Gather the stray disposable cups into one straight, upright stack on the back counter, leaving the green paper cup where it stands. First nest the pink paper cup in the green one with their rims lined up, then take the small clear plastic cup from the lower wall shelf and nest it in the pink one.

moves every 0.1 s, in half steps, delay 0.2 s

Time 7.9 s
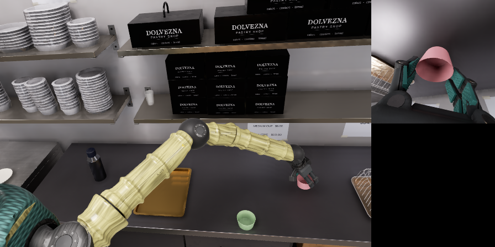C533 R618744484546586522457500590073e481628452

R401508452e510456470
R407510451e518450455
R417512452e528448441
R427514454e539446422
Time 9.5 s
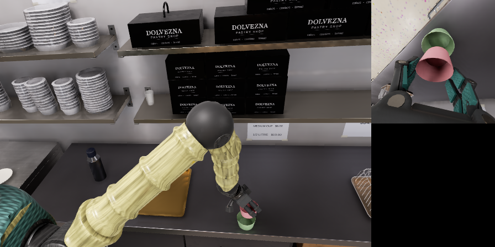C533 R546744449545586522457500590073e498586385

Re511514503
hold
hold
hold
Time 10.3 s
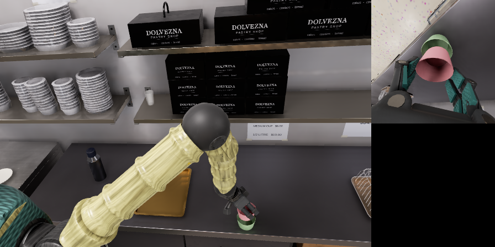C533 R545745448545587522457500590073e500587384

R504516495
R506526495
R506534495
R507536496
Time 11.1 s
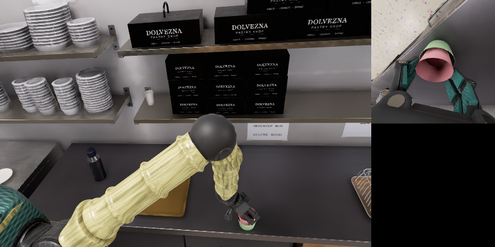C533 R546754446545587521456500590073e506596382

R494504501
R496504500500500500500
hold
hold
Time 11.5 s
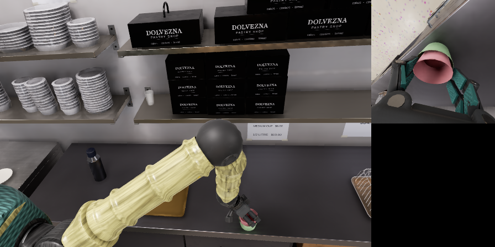C533 R546756446545587522457500590099e508599381

hold
hold
hold
hold
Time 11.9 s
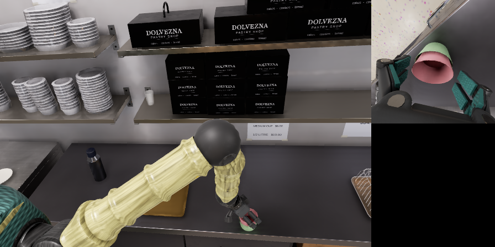C533 R546756446545587522457500590102e508599381

R496496500
hold
hold
hold
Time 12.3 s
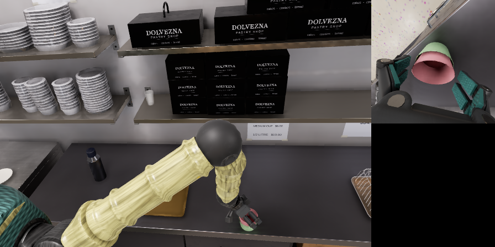C533 R546756446545587522457500590102e508599381

hold
R497498499
hold
hold
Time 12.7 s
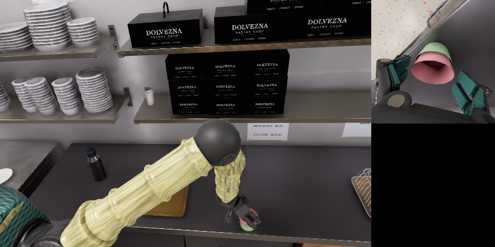C533 R546756446545587522457500590102e508599381

hold
R496492500
R494486496
R486468494
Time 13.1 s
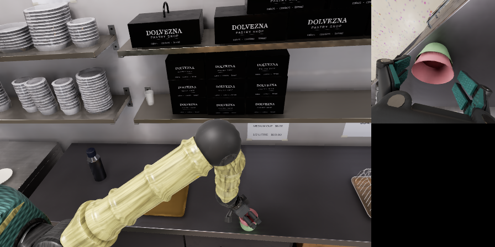C533 R546756446545587522457500590102e508598381

R478452496
R464438514501494497500e451436523
R453432535502486495500e446436530
R447432559502480495500e453448522
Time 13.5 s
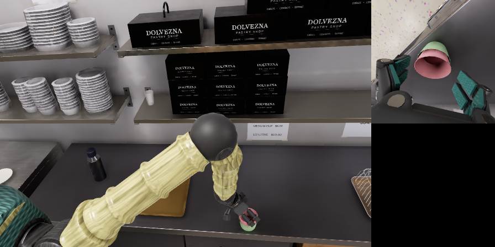C533 R543750446545587522457500590102e504592381

R444436571504478494500e463462515
R446440575506476495500e469468514
R448442574506476495500e470468511
R447444572504476495500e466468508
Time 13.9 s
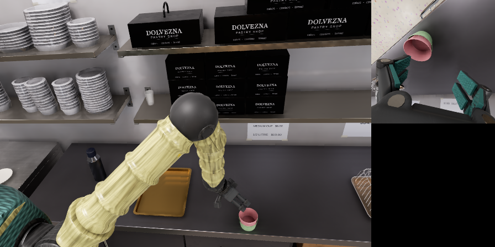C533 R532736457545584530445500583102e493580386

R443442569504478495497
R438434568506478495500
R433434563506478495497
R431434558507480496500
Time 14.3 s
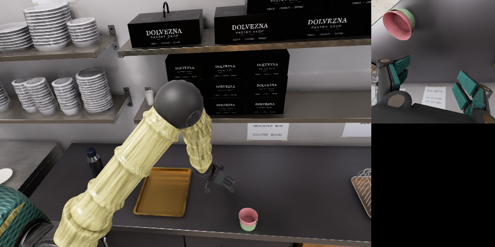C533 R520721474542581542430500571099e483571390

R432436555506480499497
R432436555506480499500e460466496
R429434554507482496500e461468495
R428434552507482496500e458468497
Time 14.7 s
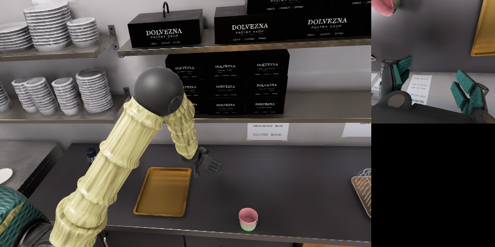C533 R505707487537578551420499559095e473562390

R428436552505480497496e453470500
R429436554505480497500e453470500
R431436553506482499497
R430434552506482499500
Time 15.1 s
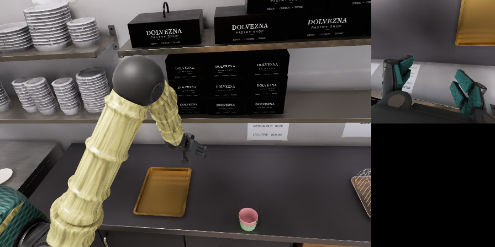C533 R491695497532575558413499549091e465557391

R430434552505480497500
R428434552505480497500
R427436555506482499496
R430438556506482499500
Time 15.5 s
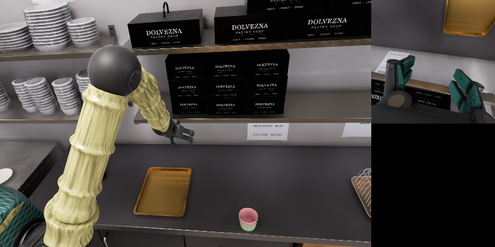C533 R474679511524571566406499535088e449549392

R432440560507482496500
R432446564505486497500
R433452570504488500500
R434458577504490500500
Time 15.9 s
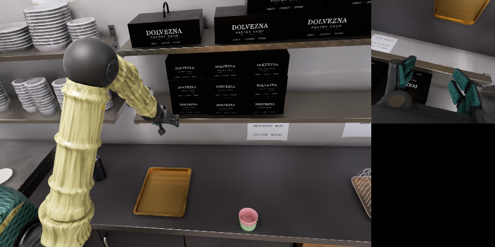C533 R460667521517568571403500524084e440546393

R438464581504490498497
R442468584504494498500
R443474587504496500500
R445480586
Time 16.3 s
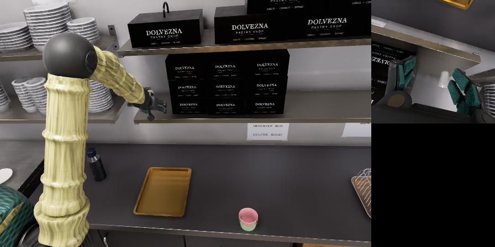C533 R446657538512566574401500516081e426545403

R453486580
R464490566
R474490549
R485492528
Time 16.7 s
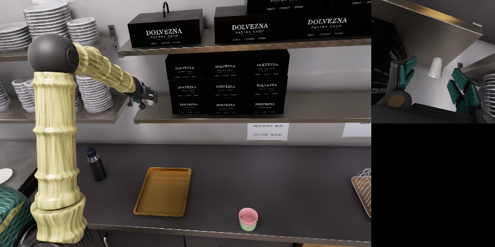C533 R435653557511565575401500514081e409548416

R493496513
hold
R498500501502500499500
hold
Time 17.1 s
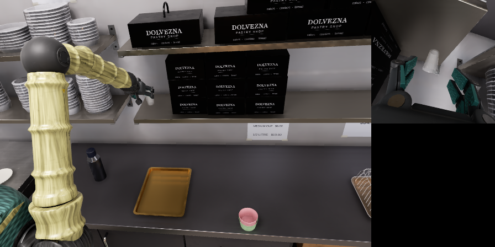C533 R431651564511565575401500514081e402550422

hold
R500498500
hold
hold
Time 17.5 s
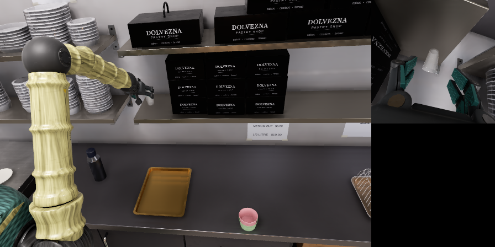C533 R430651564511564576401500514081e402550422

R502500499
hold
hold
hold
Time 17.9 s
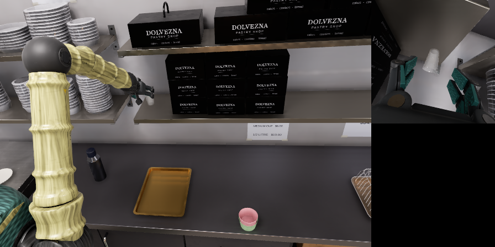C533 R431651564511564576401500514081e403550422

R500500504
R501504511500500500496
R504510525e494514523
R508514538500500500494e496522536
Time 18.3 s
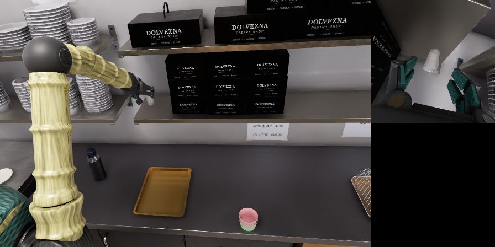C533 R431651565511564576401500514081e403550422

R510518551e499528546
R512520554e500532549
R511520548500500500497e502530544
R508514538e502524535
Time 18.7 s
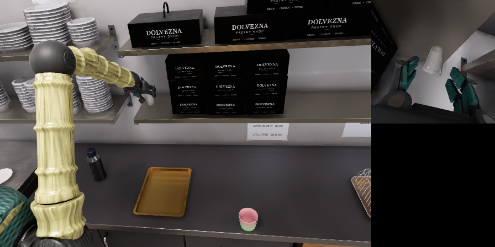C533 R433655576511565576401500514073e401557432

R505506522e501516520
R503502510e503508510
R501500502e504502503
Re503500501
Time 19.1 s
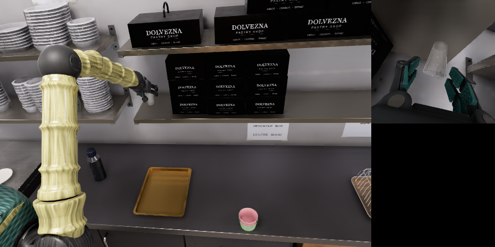C533 R435658581511565575401500514070e401560437

hold
R498500501500500500473
hold
hold
